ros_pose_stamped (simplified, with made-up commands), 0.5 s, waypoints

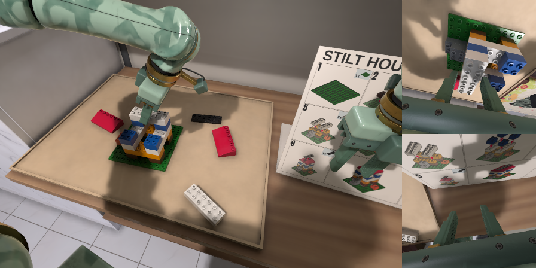R 497 -126 130, -1 0 -100, 23 -97 0, 43. L 462 318 114, -11 41 -91, -97 -24 1, 43. Base. Head 27 48. Camera 195 36 440, 60 30 -74, 45 -89 0
right_pose: {position: {x: 0.4970, y: -0.1256, z: 0.1299}, orientation: {x: 0.993, y: 0.115, z: -0.003, w: 0.002}}
right_gripper: {position: 0.0433}
left_pose: {position: {x: 0.4617, y: 0.3183, z: 0.1137}, orientation: {x: -0.768, y: 0.603, z: 0.172, w: 0.131}}
left_gripper: {position: 0.0432}
base: {forward: 0.0000, left: 0.0000, turn_left: 0.000}
head: {pan: 0.471, tilt: 0.839}

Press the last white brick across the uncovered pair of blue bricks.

right_pose: {position: {x: 0.4967, y: -0.1258, z: 0.1308}, orientation: {x: 0.993, y: 0.115, z: -0.002, w: 0.002}}
right_gripper: {position: 0.0423}
left_pose: {position: {x: 0.4588, y: 0.3139, z: 0.1363}, orientation: {x: -0.767, y: 0.607, z: 0.162, w: 0.132}}
left_gripper: {position: 0.0433}
base: {forward: 0.0000, left: -0.0001, turn_left: 0.000}
head: {pan: 0.470, tilt: 0.839}
